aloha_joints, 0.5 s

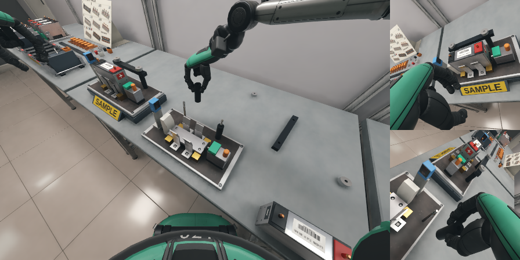R joints 125 32 -116 95 120 -43 -13, 527 -8 168, 1 -2 -100, 43 90 -1, 15, tips 15 31 124, 24 59 125, 6 62 125, -10 43 56, -22 42 51. L joints 72 81 -35 97 87 -84 3, 494 437 274, -1 0 -100, -98 17 1, 36, tips 15 -21 124, 24 -72 125, 7 -72 126, -10 -40 66, -22 -39 59. Torso joints 240. Base. Head 0 45. Camera 136 0 434, 61 0 -79, 0 -100 0
[1.263, 1.421, -0.613, 1.692, 1.527, -1.460, 0.055, 0.38, 0.015, -0.021, 0.124, 0.024, -0.072, 0.125, 0.007, -0.072, 0.126, -0.010, -0.040, 0.066, -0.022, -0.039, 0.059, 2.187, 0.561, -2.027, 1.656, 2.087, -0.746, -0.228, 0.15, 0.015, 0.031, 0.124, 0.024, 0.059, 0.125, 0.006, 0.062, 0.125, -0.010, 0.043, 0.056, -0.022, 0.042, 0.051, 0.240, 0.000, 0.000, 0.000, 0.001, 0.780]

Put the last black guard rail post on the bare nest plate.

[1.262, 1.423, -0.613, 1.694, 1.528, -1.458, 0.056, 0.38, 0.016, -0.021, 0.124, 0.024, -0.072, 0.125, 0.007, -0.073, 0.126, -0.010, -0.040, 0.066, -0.021, -0.039, 0.059, 2.222, 0.444, -2.009, 1.653, 2.040, -0.714, -0.065, 0.01, 0.016, 0.047, 0.119, 0.022, 0.052, 0.122, 0.006, 0.053, 0.121, -0.010, 0.043, 0.056, -0.021, 0.042, 0.051, 0.241, 0.000, 0.000, 0.000, 0.002, 0.780]
